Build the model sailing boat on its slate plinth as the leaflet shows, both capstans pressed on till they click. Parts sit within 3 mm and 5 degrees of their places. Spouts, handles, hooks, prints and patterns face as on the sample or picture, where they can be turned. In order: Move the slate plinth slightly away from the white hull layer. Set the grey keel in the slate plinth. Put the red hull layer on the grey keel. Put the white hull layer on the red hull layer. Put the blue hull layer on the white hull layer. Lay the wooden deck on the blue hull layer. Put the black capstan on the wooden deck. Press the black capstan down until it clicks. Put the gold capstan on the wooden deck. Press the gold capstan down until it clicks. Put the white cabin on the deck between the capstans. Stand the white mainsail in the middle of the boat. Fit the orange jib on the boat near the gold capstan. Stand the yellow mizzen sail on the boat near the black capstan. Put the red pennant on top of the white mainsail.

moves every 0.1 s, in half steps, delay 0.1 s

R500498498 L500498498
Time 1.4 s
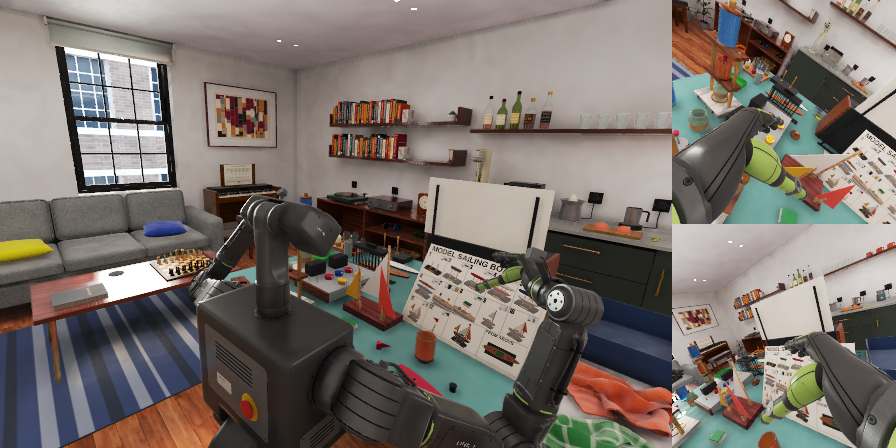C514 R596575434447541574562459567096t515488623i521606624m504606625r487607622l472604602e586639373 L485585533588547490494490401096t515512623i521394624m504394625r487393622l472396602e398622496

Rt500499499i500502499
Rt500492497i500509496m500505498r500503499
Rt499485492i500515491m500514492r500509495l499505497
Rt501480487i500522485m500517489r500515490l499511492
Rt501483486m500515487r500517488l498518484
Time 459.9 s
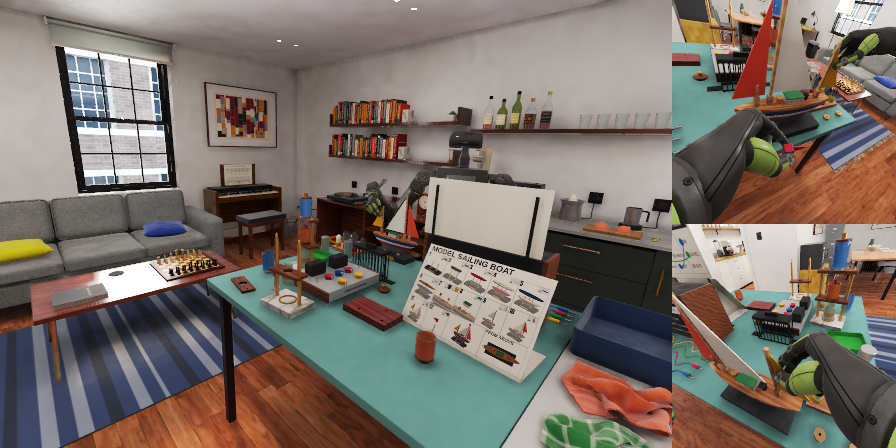C514 R566601708548574453434495425000t518543624i523556625m505554623r490543556l478542551e600619785 L627622692459568561583499556002t515465624i516440625m507455562r490457556l478458551e739596650

Rt500497500i500503500m500503500
Rt500496500i500505500m500505500
Rt498489500i500508500m500509501r500499502l501498502
Ri500505501m500506502r500498506l500499503
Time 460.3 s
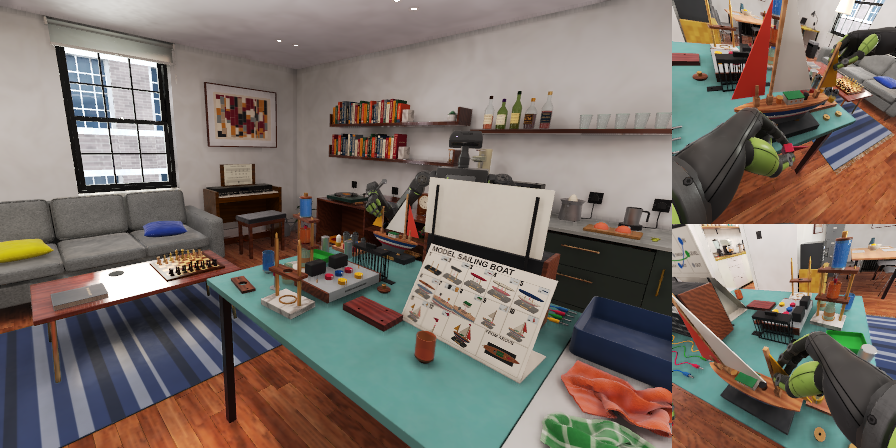C514 R566601708548574453434495425004t518540624i523560625m505558623r490543556l478542551e600619785 L627622692459568561583499556002t515465624i516440625m507455562r490457556l478458551e739596650

Ri500502501m501503502r500499505l501498506
Rt498497500m501501501r500499503l500499503
Rr500500502
R502496502r500500502l500499503 L502496502t502488496i502510497
R499490506r500500502 L498486500
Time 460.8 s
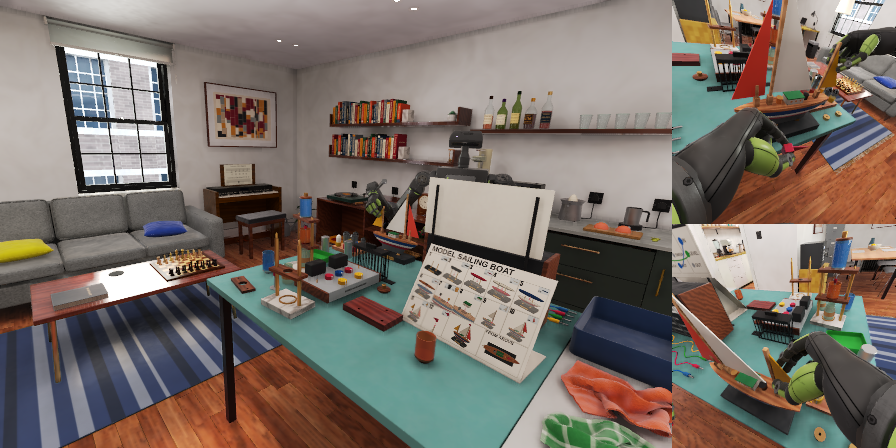C514 R566601708548574453434495425018t515531624i523563626m506563625r490541562l478540556e600619785 L627622692459568561583499556002t515465624i516440625m507455562r490457556l478458551e739596650

R494480511r500500502 L492470501498498500500
R484468517r500500502l500500502 L484446502494498501500
R477460524 L476424504492498501500
R474454528500502500500r500500502 L470408503490496502500
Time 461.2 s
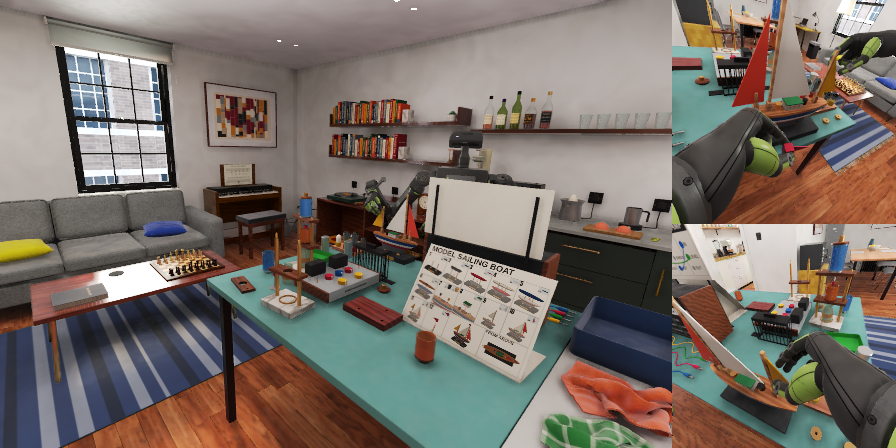C514 R564598710548574453434495425018t515530624i523563626m506563625r490541564l478539559e597617785 L625615692459569559582501557002t516464624i517439626m507455562r490457556l478458551e735594648

R474452530502504498500r500499501 L468400503490496502500e440448479
R475452536504506497500e468464525 L466396503490496504500e436436482
R478456538503510495500e473462537 L466398503490496504500
R487466530504510497500 L466396501490496502500
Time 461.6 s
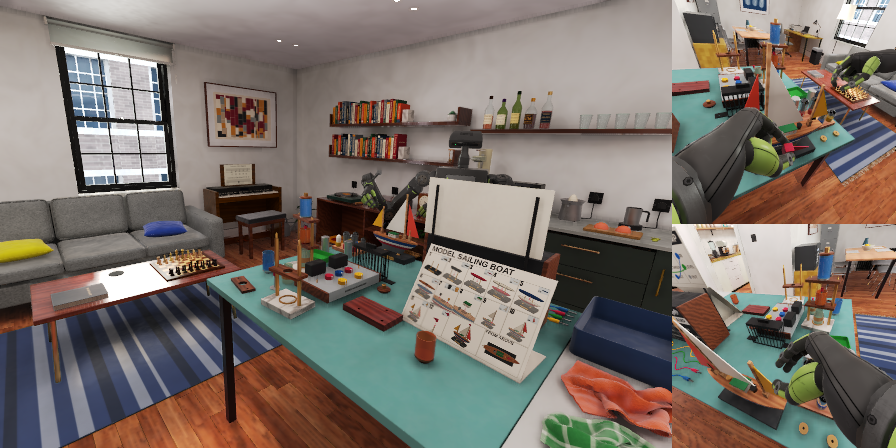C514 R558588717547574453432497427018t515530624i523563626m506563625r490540566l478539560e589611788 L617595692456572553581506559002t516464624i517439626m507455562r490457556l478458551e723583644

R493480519502506498500 L467398497490496502500
R497490509 L464400487488494502500
L462404476486492504500
L460412462484492504500e466426503
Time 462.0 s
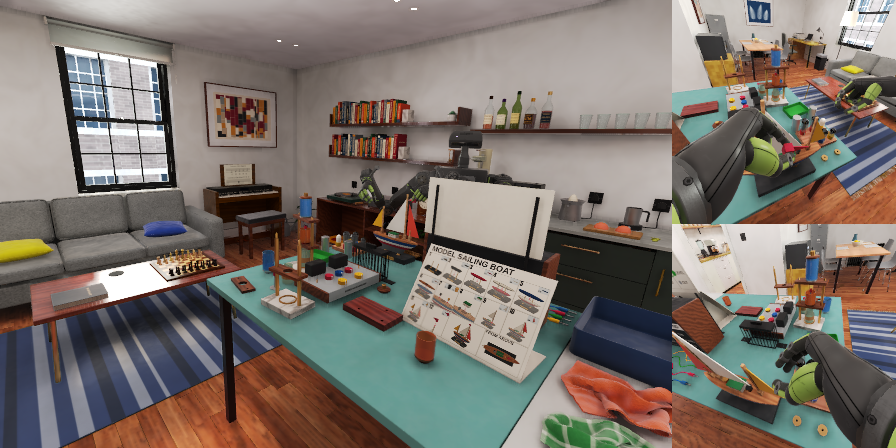C514 R555584721547574451428499430018t515530624i523563626m506563625r490540566l478539560e587607791 L609573691453576546578512561002t516464624i517439626m507455562r490457556l478458551e710568643

L459424448481492505500
R504496501 L463444443481492505500
L470466448483492505500
L483494468
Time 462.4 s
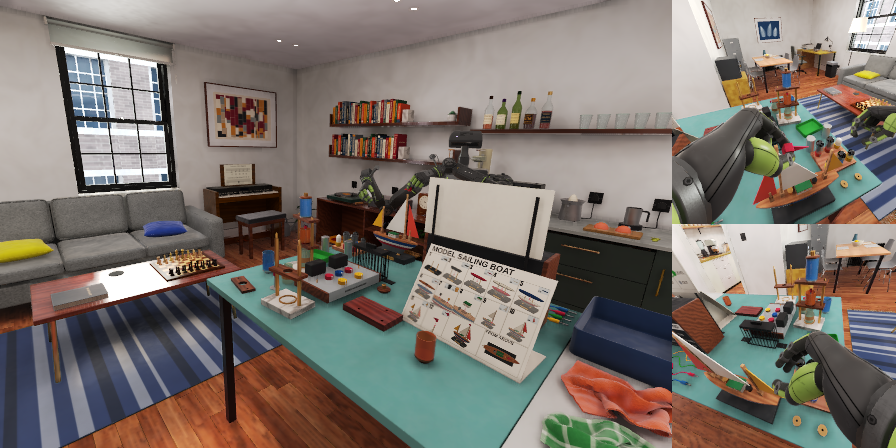C514 R555583721547574451428499430018t515530624i523563626m506563625r490540566l478539560e587607791 L599557680449580533574522563002t516464624i517439626m507455562r490457556l478458551e705554644

L496514488496498501500
L502514500
L504504501
hold
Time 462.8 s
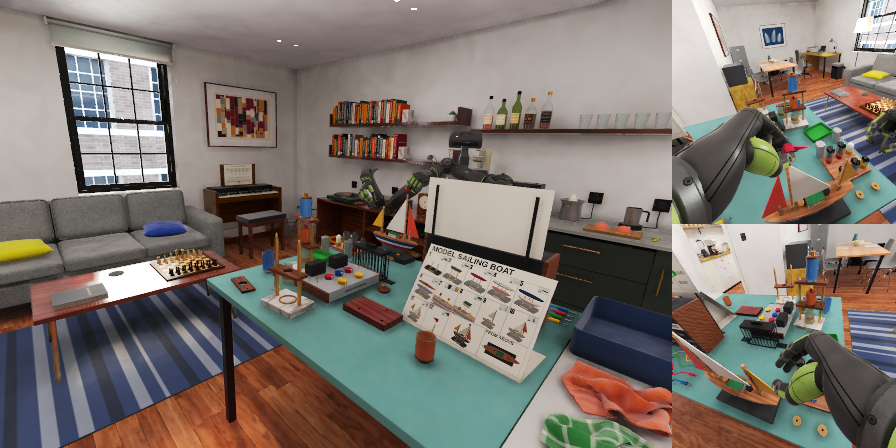C514 R555583721547574452428499430018t515530624i523563626m506563625r490540566l478539560e587607791 L597558676448581528573525564002t516464624i517439626m507455562r490457556l478458551e704554645

hold
L502502500500496500500
L504506499500494500500
L504506501502494500500
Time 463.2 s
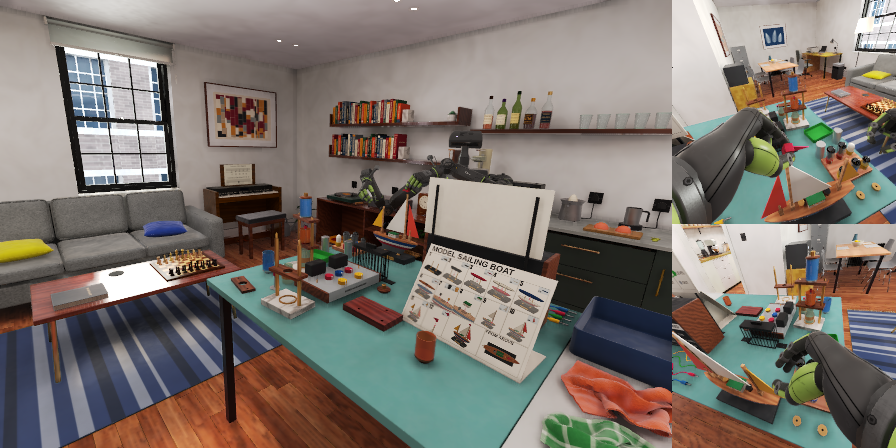C514 R555583721547574451428499430018t515530624i523563626m506563625r490540566l478539560e587607791 L597558675447581527572525565002t516464624i517439626m507455562r490457556l478458551e704555645

L504506501502494498500
L502506502
L502504502
L504502499
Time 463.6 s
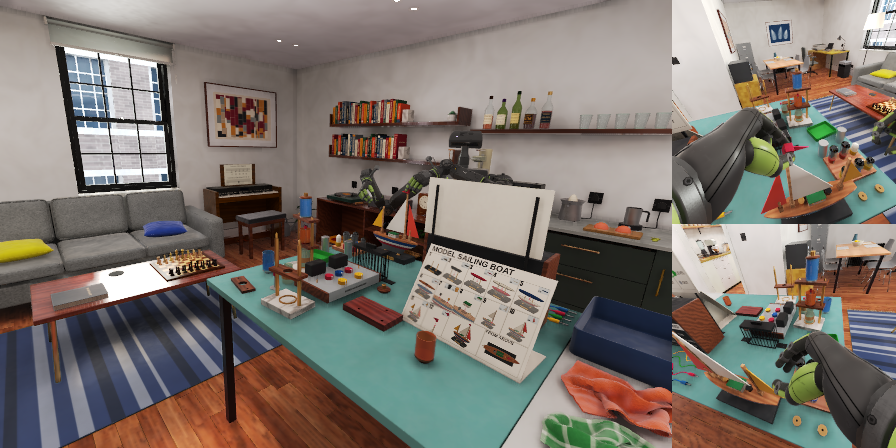C514 R555583721547574451428499430018t515530624i523563626m506563625r490540566l478539560e587607791 L597560675447581526570524568002t516464624i517439626m507455562r490457556l478458551e703555645

L504500497
L503498495
L503498495
L503498495504500501500
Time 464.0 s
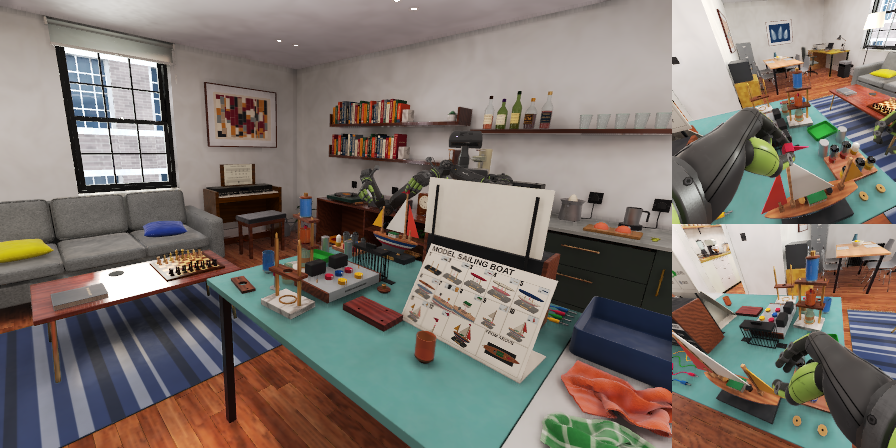C514 R555583721547574452428499430018t515530624i523563626m506563625r490540566l478539560e587607791 L597561675447581526570524567002t516464624i517439626m507455562r490457556l478458551e703556645

L503498495508500501500
L503498495512500500500
L501498496512500500500
L502498498514500500500
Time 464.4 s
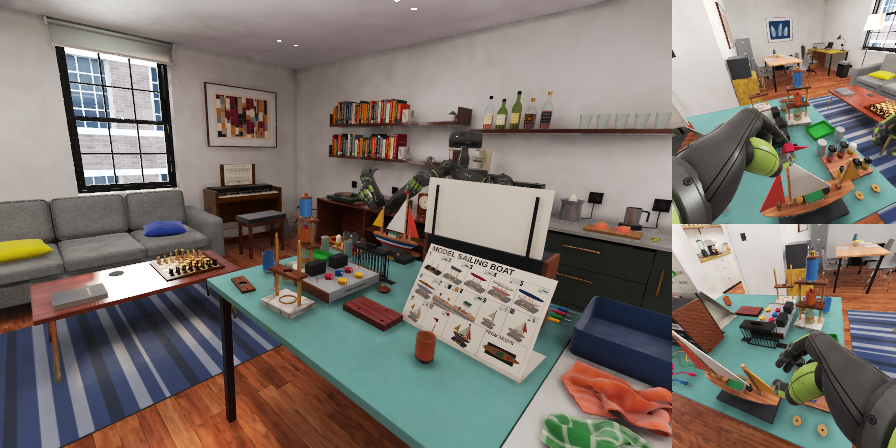C514 R555583721547574451428499430018t515530624i523563626m506563625r490540566l478539560e587607791 L597561674447579530570520569002t516464624i517439626m507455562r490457556l478458551e704557645

L504498497514500500500
L504498497512500500500
L503500495512500498500
L503500495512500498500
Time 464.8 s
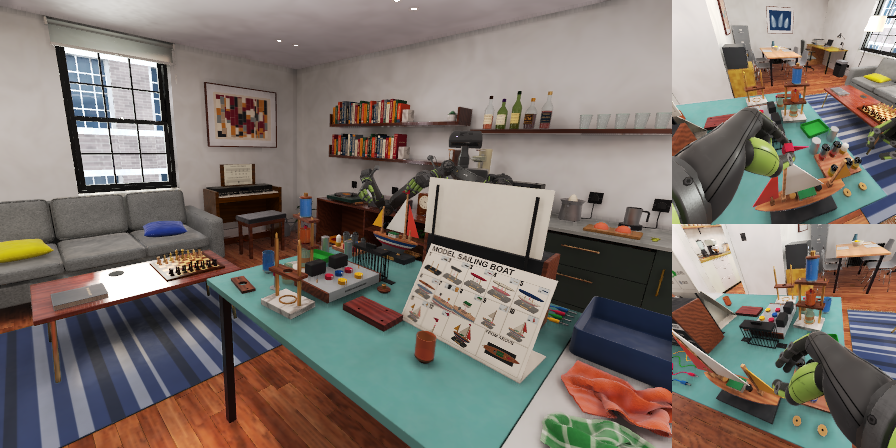C514 R555583721547574451428499430018t515530624i523563626m506563625r490540566l478539560e587607791 L597561673447576538570513570002t516464624i517439626m507455562r490457556l478458551e705559644

L504500497512500500500
L502500498510500500500
L502502500508500501500e500502500
L502504500508500499500
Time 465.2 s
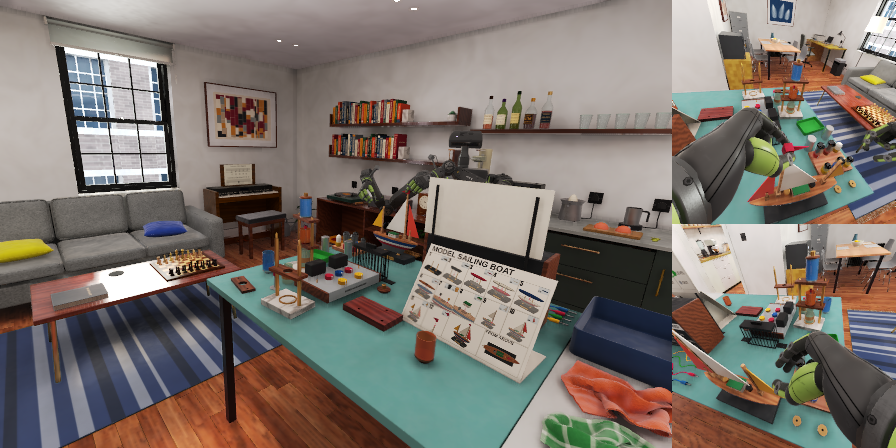C514 R555583721547574451428499430018t515530624i523563626m506563625r490540566l478539560e587607791 L597561672448573545570506571002t516464624i517439626m507455562r490457556l478458551e705561644

L504504499508500499500
L504504499508500499500
L504504499506500499500
L502504500
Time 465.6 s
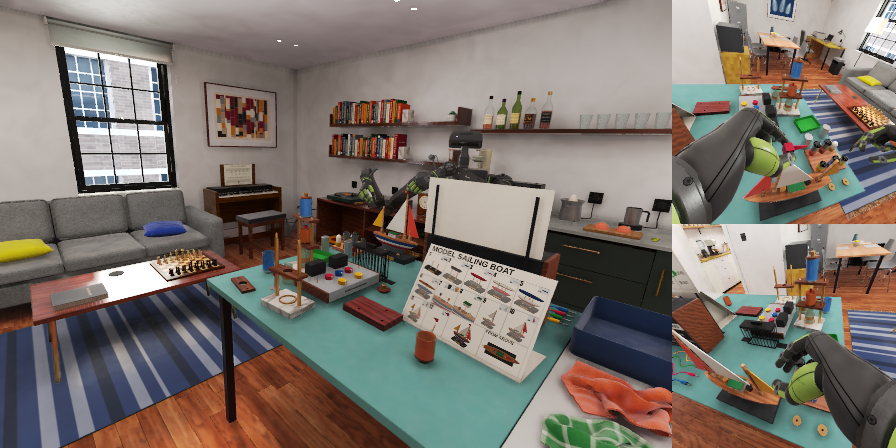C514 R555583721547574451428499430018t515530624i523563626m506563625r490540566l478539560e587607791 L597561672448570549570502571002t517464624i517439626m507455562r490457556l478458551e706561644

hold
hold
hold
L502498502
L502494502502500500500
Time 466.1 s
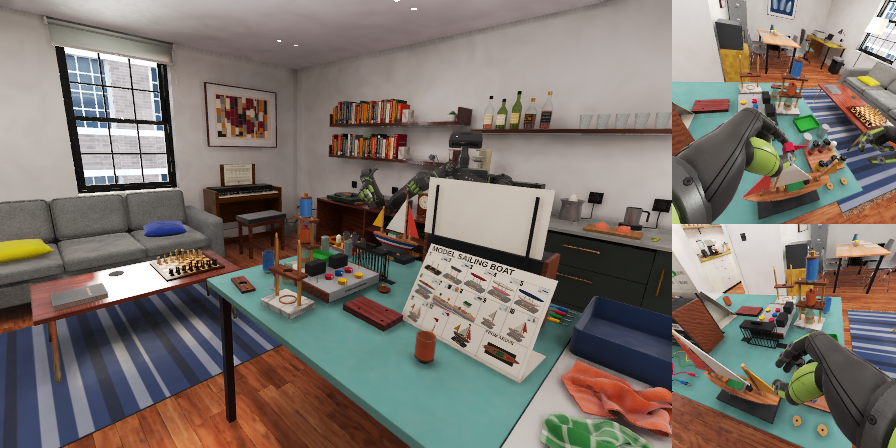C514 R555583721547574451428499430018t515530624i523563626m506563625r490540566l478539560e587607791 L597562672448569550570501571002t517464624i517439626m507455562r490457556l478458551e706562644

L502494498508500501500
L503494495514500502500i500512496
L505496495516502501500
L505498495516504500500
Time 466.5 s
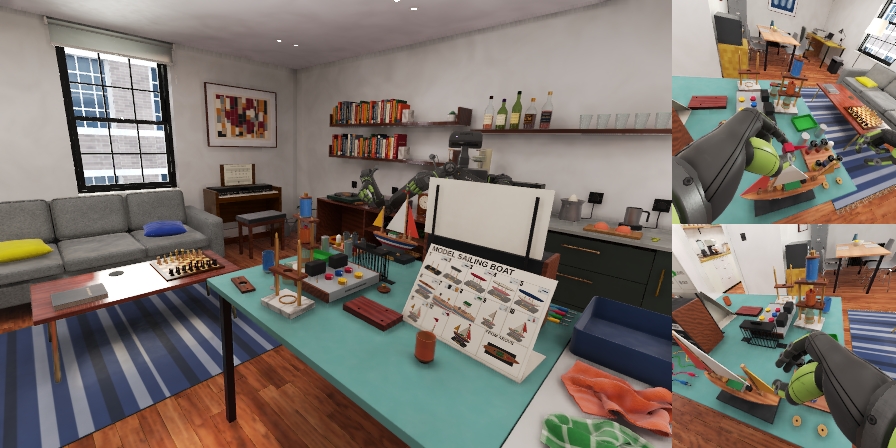C514 R555583721547574452428499430018t515530624i523563626m506563625r490540566l478539560e587607791 L596561671448566554570497571002t517464624i516439626m507455562r490457556l478458551e706563644

L503498493516502500500
L501496496518502501500
L504498497518502501500
L503500495518500499500
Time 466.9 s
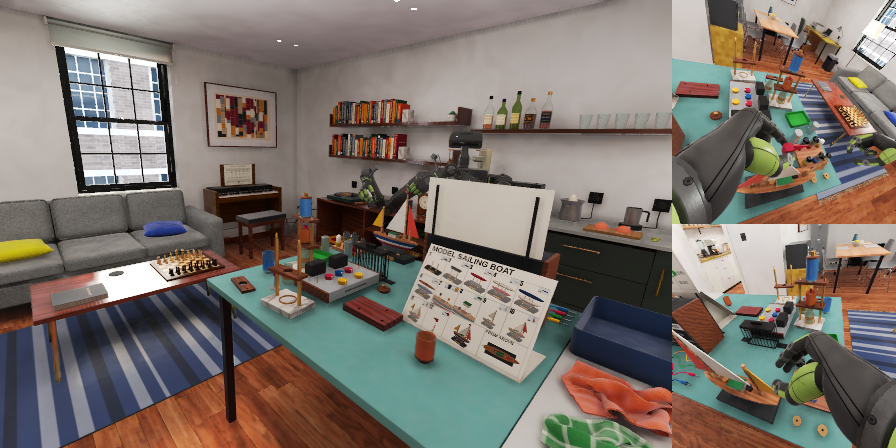C514 R555583721547574452428499430018t515530624i523563626m506563625r490540566l478539560e587607791 L597561670449559563572488569002t517464624i515439625m507455562r490457556l478458551e706566645

L503500495518500499500
L504500497516500500500
L504498497514500500500
L502498500510500500500
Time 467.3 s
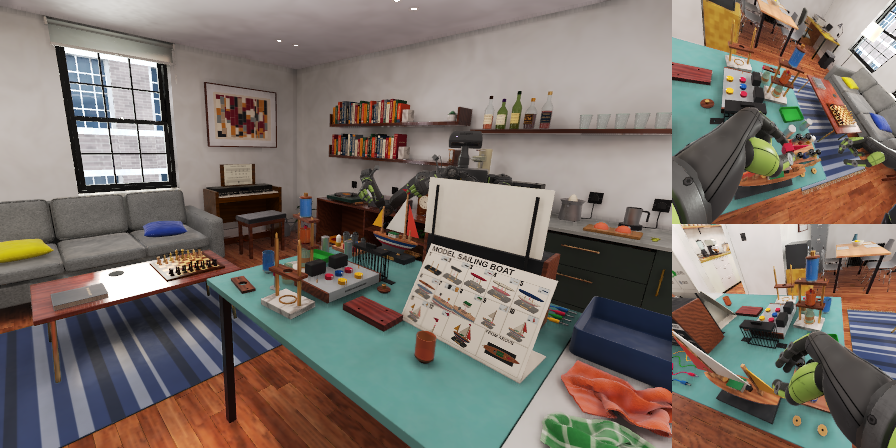C514 R555583721547574452428499430018t515530624i523563626m506563625r490540566l478539560e587607791 L597561670450550571572478566002t517464624i515439625m507455562r490457556l478458551e706569645

L502498500506500499500t500489496i502512496
hold
hold
hold
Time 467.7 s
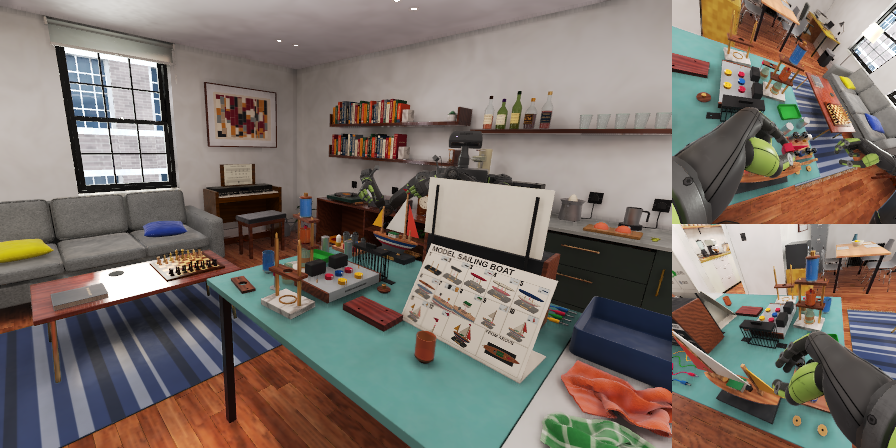C514 R555583721547574451428499430018t515530624i523563626m506563625r490540566l478539560e587607791 L596561669450546573571474565002t516464624i515439625m507455562r490457556l478458551e706569645

L505498503500500502500
hold
L503500504498500502500
L503500504499502504500
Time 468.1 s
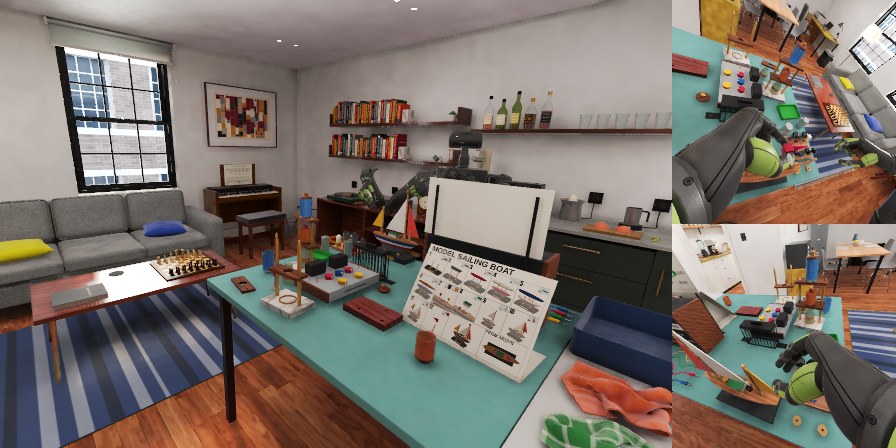C514 R555583721547574451428499430018t515530624i523563626m506563625r490540566l478539560e587607791 L597561670450546573572475565002t516464624i515439625m507455562r490457556l478458551e706570645

hold
L504500501
L504500501
L502502502t499489497
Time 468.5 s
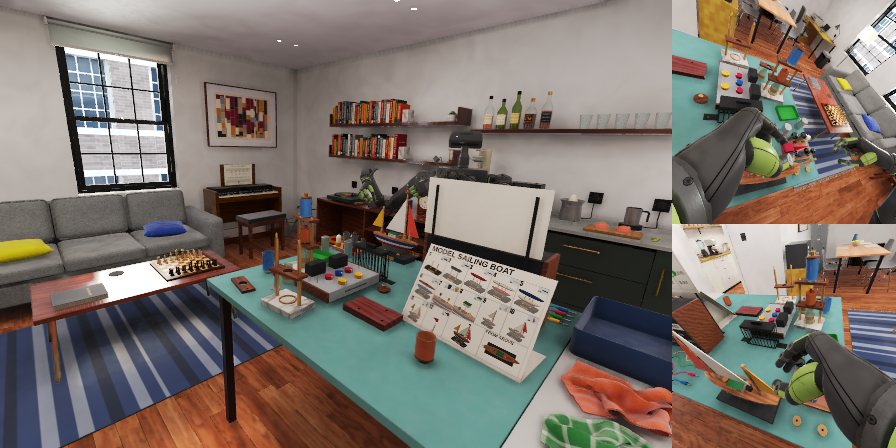C514 R555583721547574452428499430018t515530624i523563626m506563625r490540566l478539560e587607791 L597561670450545574573476564002t516464624i515439625m507455562r490457556l478458551e707571645

L502500502
hold
hold
hold
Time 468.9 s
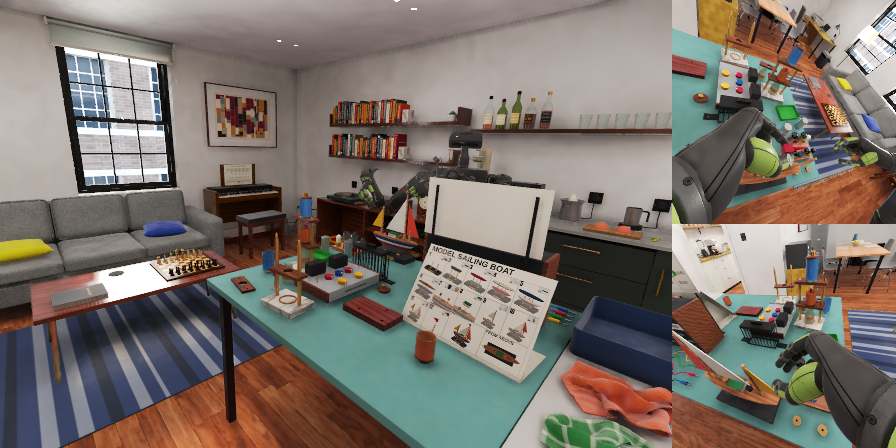C514 R555583721547574451428499430018t515530624i523563626m506563625r490540566l478539560e587607791 L596562670450545574573476564002t515465624i516440625m507455562r490457556l478458551e707571646

hold
L504498501502498500500
L504498501502498498500
L502498502503498495500t502488496
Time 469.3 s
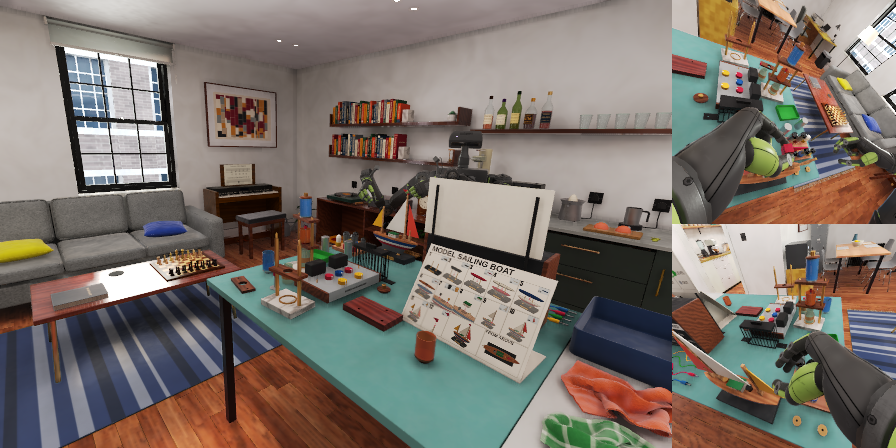C514 R555583721547574452428499430018t515530624i523563626m506563625r490540566l478539560e587607791 L597562670449545573572476565002t514465624i516440625m507455562r490457556l478458551e707571646

L502496502503498495500
L502496500503498495500
L502496500503498495500
hold
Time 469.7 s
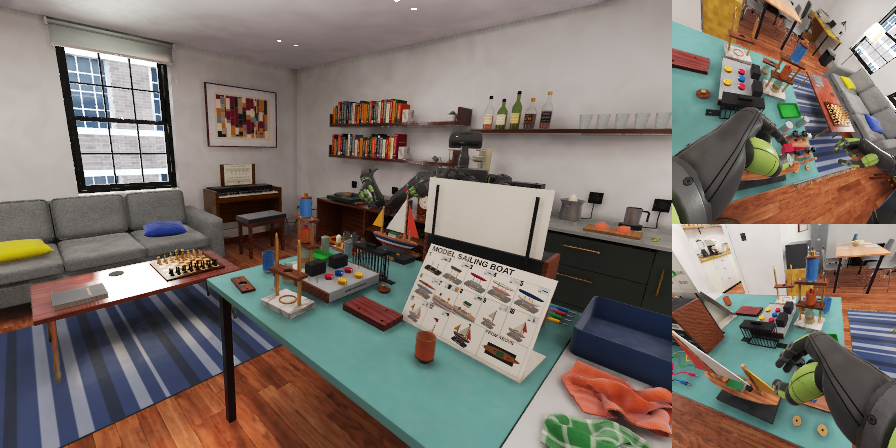C514 R555583721547574451428499430018t515530624i523563626m506563625r490540566l478539560e587607791 L596562670450545574570472565002t515464624i516440625m507455562r490457556l478458551e706570646

L505498503502498498500
L505498505
hold
L503498504
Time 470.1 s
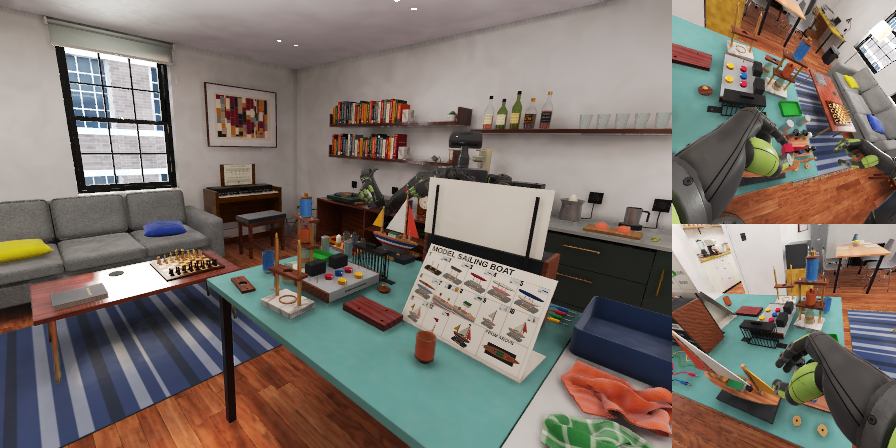C514 R555583721547574452428499430018t515530624i523563626m506563625r490540566l478539560e587607791 L596561670450545574569469566002t515464624i516440625m507455562r490457556l478458551e706569646

L503498504
L503498504
hold
hold
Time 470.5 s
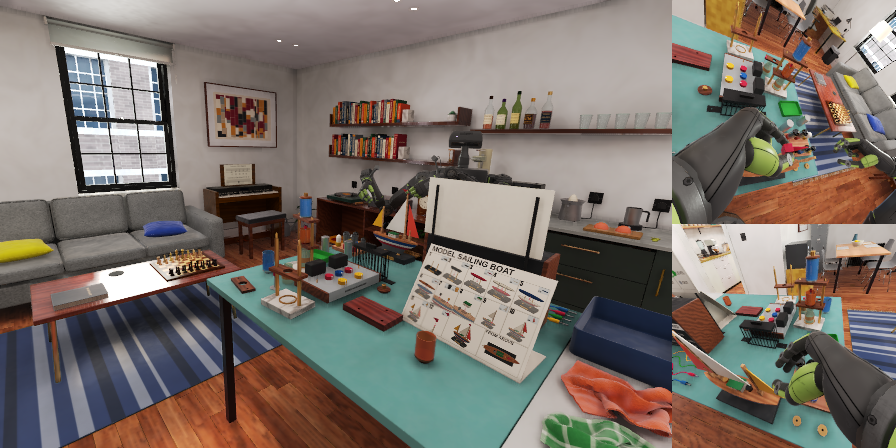C514 R555583721547574452428499430018t515530624i523563626m506563625r490540566l478539560e587607791 L596561671450545574569469566002t515464624i516440625m507455562r490457556l478458551e706569646

L505498503498500500500
L505498503494500501500
L505496503490500502500
L503496504488502502500
L503496504488502502500
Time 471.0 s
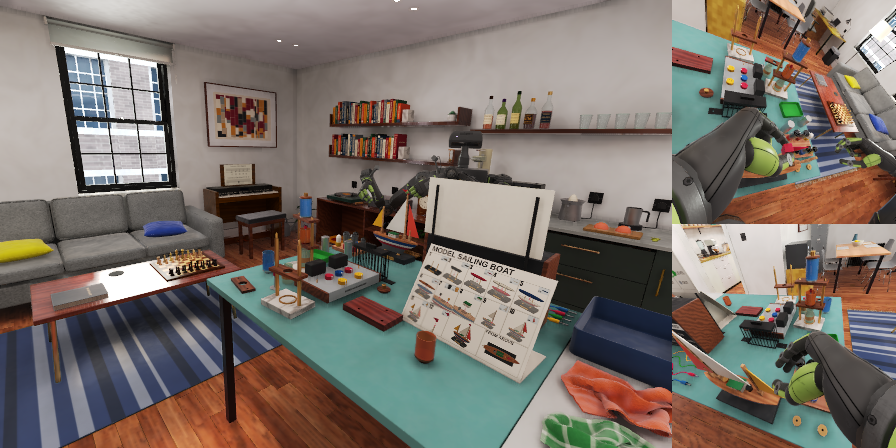C514 R555583721547574452428499430018t515530624i523563626m506563625r490540566l478539560e587607791 L597562671450548572569472567002t515464624i516440625m507455562r490457556l478458551e706569645

L503496504490500502500
L505496503490500502500e500488498
L505498503490500502500e500488498
L505498503490500502500e500490498
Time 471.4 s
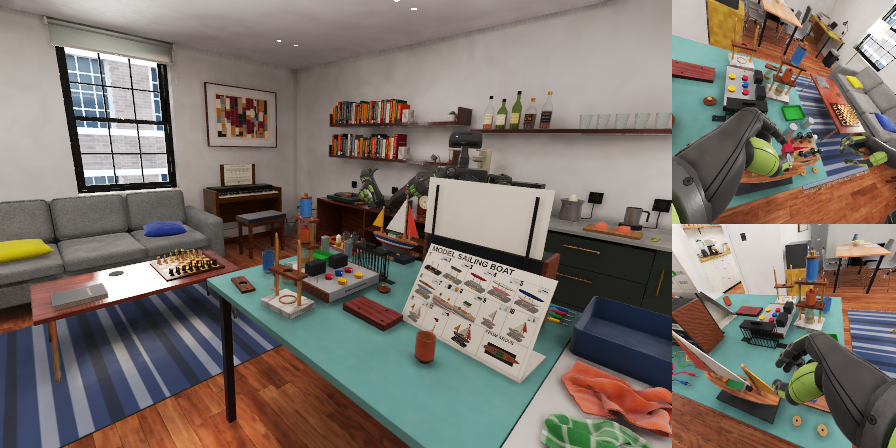C514 R555583721547574451428499430018t515530624i523563626m506563625r490540566l478539560e587607791 L596561672450553568570478568002t515464624i516440625m507455562r490457556l478458551e706567645

L503498506490500502500
L503496504488500500500
L503498506488500500500
L505498505490500502500
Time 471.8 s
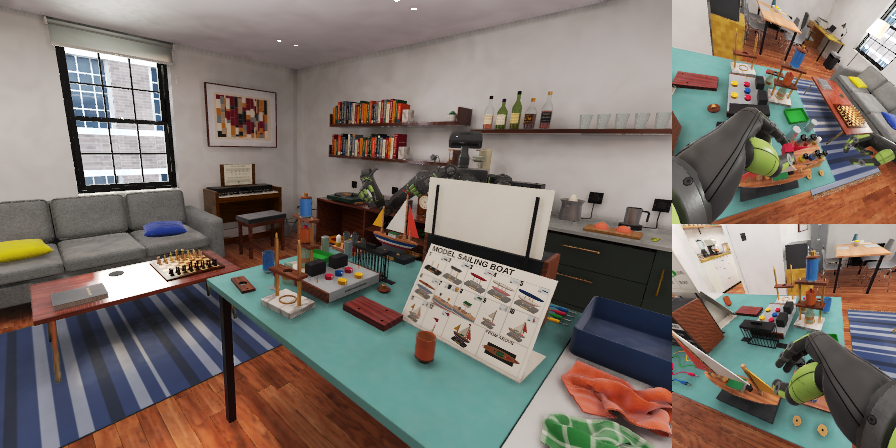C514 R555583721547574452428499430018t515530624i523563626m506563625r490540566l478539560e587607791 L597562672449558564570484570002t515464624i516440625m507455562r490457556l478458551e706565645

L505498503490500502500
L504498501490500500500
L503498504490500500500
L503498504492500501500
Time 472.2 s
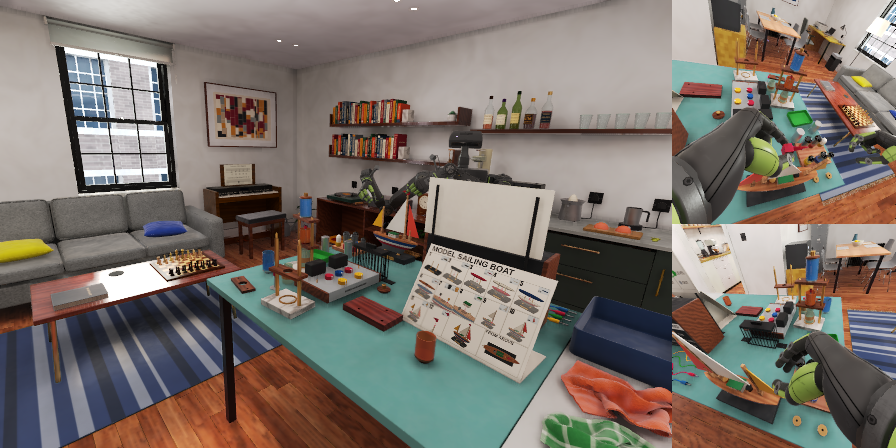C514 R555583721547574452428499430018t515530624i523563626m506563625r490540566l478539560e587607791 L597562672449563559570490571002t515464624i516440625m507455562r490457556l478458551e706564644

L503500504494500501500
L505500503494500501500
L505500503492500501500
L502500502492500501500
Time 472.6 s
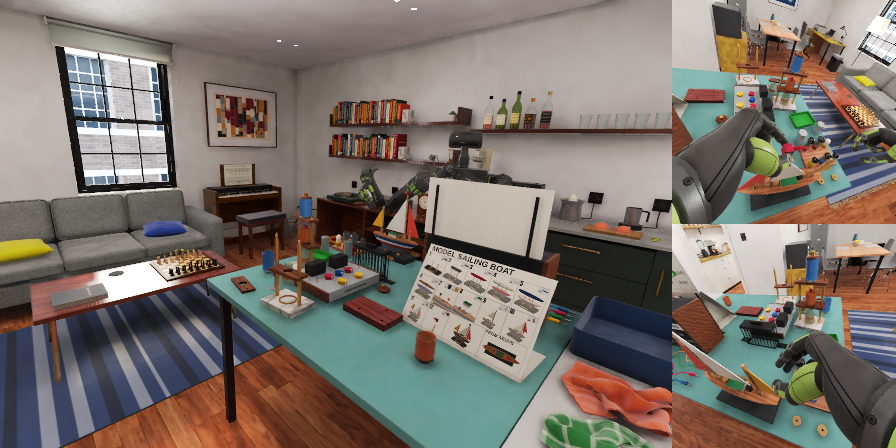C514 R555583721547574451428499430018t515530624i523563626m506563625r490540566l478539560e587607791 L597562673449566556570494571002t515464624i516440625m507455562r490457556l478458551e706563644

L502500502
L503498504498500500500
L504498501
hold
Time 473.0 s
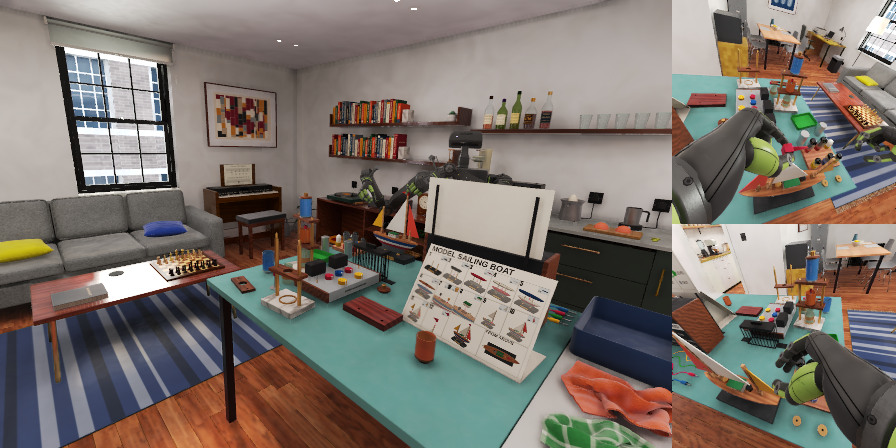C514 R555583721547574452428499430018t515530624i523563626m506563625r490540566l478539560e587607791 L597563673449567553570497571002t515464624i516440625m507455562r490457556l478458551e706563644

hold
L504500499
L506504497498502500500
L506506497
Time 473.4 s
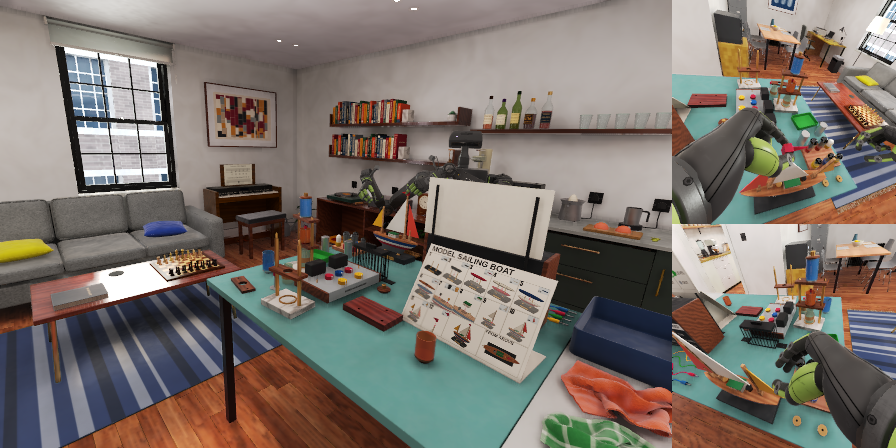C514 R555583721547574451428499430018t515530624i523563626m506563625r490540566l478539560e587607791 L597563673449568553570497571002t515464624i516440625m507455562r490457556l478458551e706563644

L506506497
L506506499
L504504499
Lt503489496
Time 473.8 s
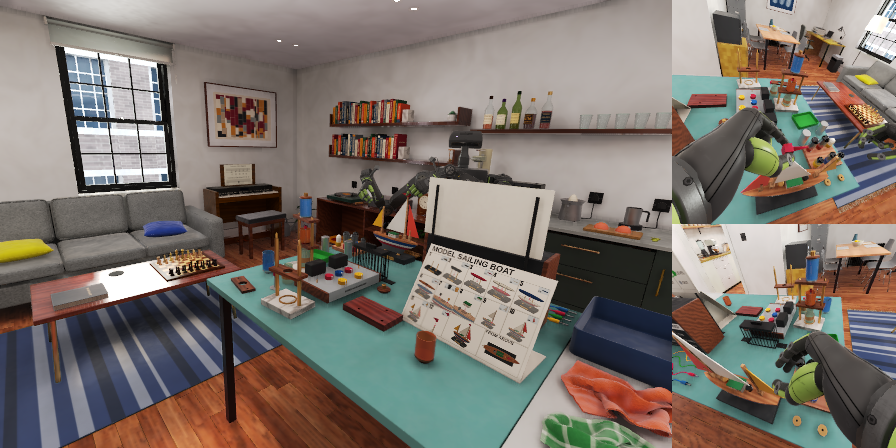C514 R555583721547574452428499430018t515530624i523563626m506563625r490540566l478539560e587607791 L597565672449568553571498571002t515464624i516440625m507455562r490457556l478458551e707564644

hold
hold
Lt500494499i501506499
Lt499500500i500499500
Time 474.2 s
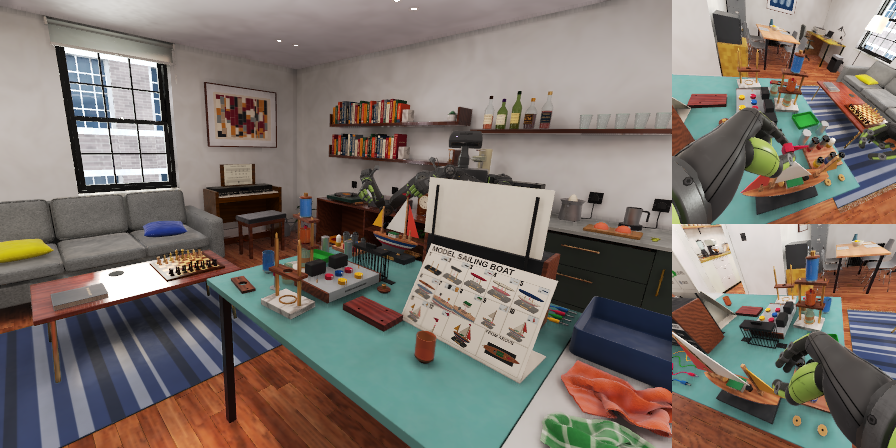C514 R555583721547574451428499430018t515530624i523563626m506563625r490540566l478539560e587607791 L597565672449568553571498571002t516465624i516440625m507455562r490457556l478458551e707564644

Lt499502500i500498500
Lt499504500i499496500
Lt499508500i499494500m500500502r500501502l500501501
L504498501m500503504r500502506l501503503
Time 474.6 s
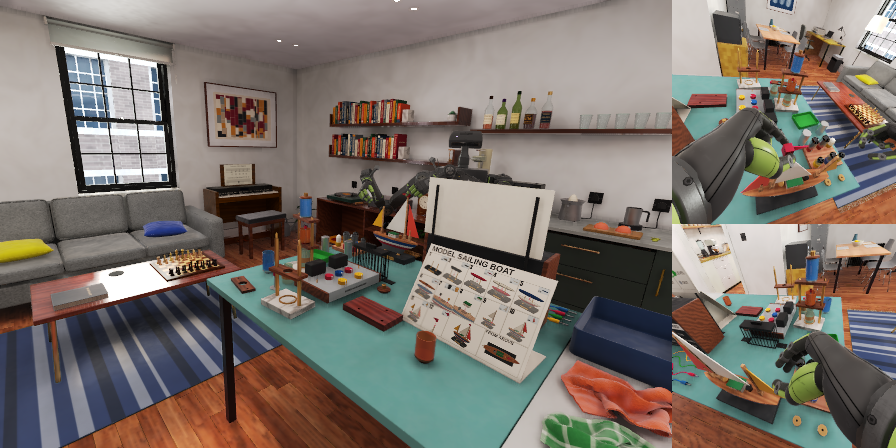C514 R555583721547574451428499430018t515530624i523563626m506563625r490540566l478539560e587607791 L597565672449568553571498571007t516468624i515436626m507455562r490457556l478458551e707564644

Li500497500m500501505r500501504l500501504
Lm500501508r501503504l501501503
Lr500501505l500499504
Ll501501505
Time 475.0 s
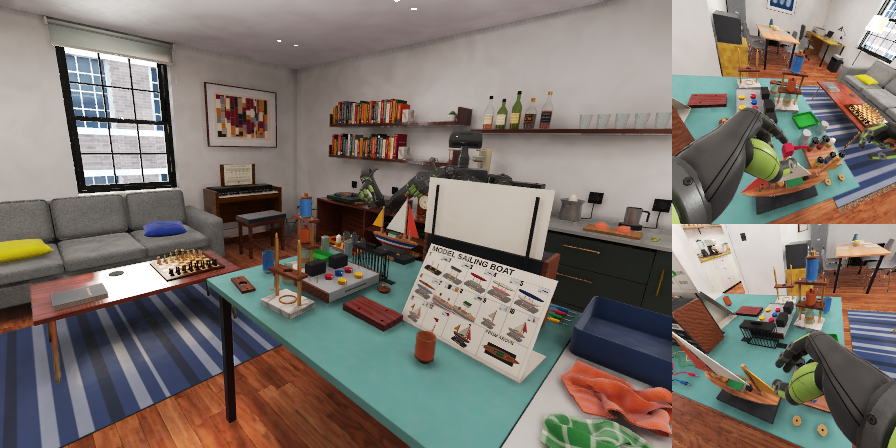C514 R555583721547574452428499430018t515530624i523563626m506563625r490540566l478539560e587607791 L597565672449568553571498571014t515474624i515432626m507457569r490460561l478460555e707564644

Lm500500502
Lm499500502r500500502
Lr500500501
Lm500500502
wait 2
L504488499t500512500i500489500
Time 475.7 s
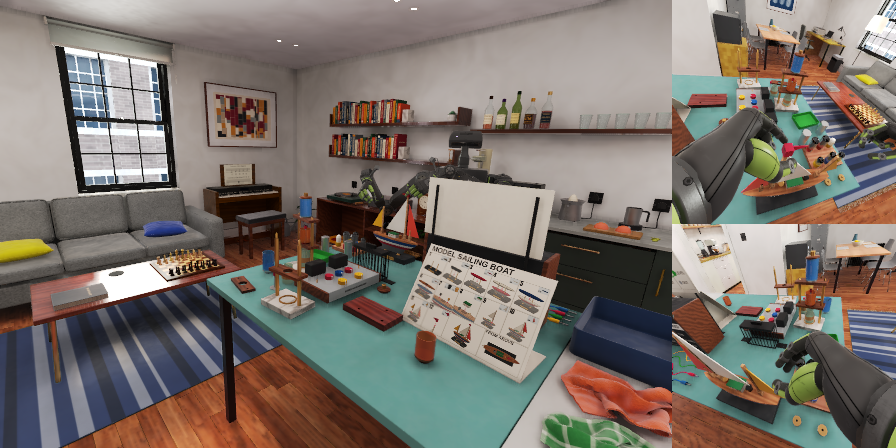C514 R555583721547574452428499430018t515530624i523563626m506563625r490540566l478539560e587607791 L597565672449568553571498571014t515474624i515432626m507457574r490460566l479461559e707564644

L506476497t500517500i500484500
L511460492
L516446487
L523436480
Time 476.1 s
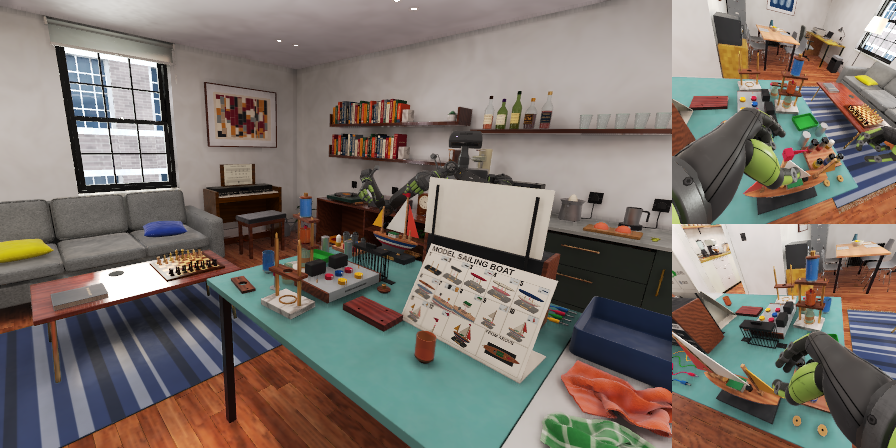C514 R555583721547574451428499430018t515530624i523563626m506563625r490540566l478539560e587607791 L599559671449568553571498571037t515489624i515417626m507457574r490460566l479461559e707562644

L529436475
L530440473
L528446473
L523460480e512474496
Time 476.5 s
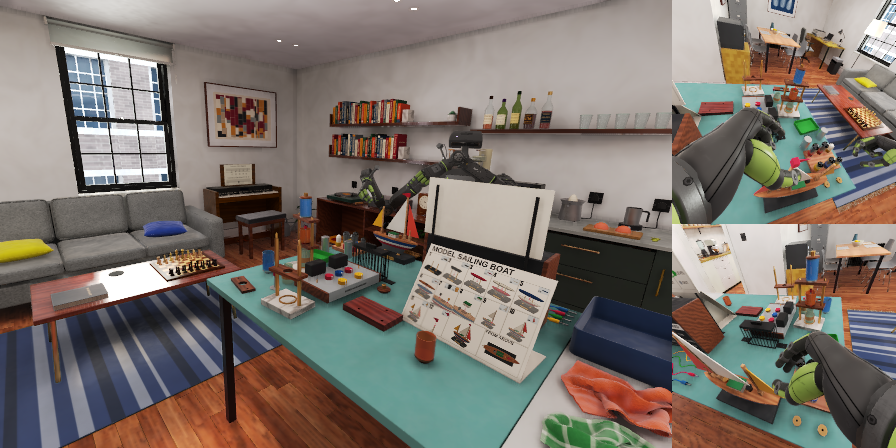C514 R555583721547574452428499430018t515530624i523563626m506563625r490540566l478539560e587607791 L604546665449568553571498571039t515491624i515416626m507457574r490460566l479461559e710555642

L515476490e510480496
Re500498500 L509488495e502492500
hold
hold
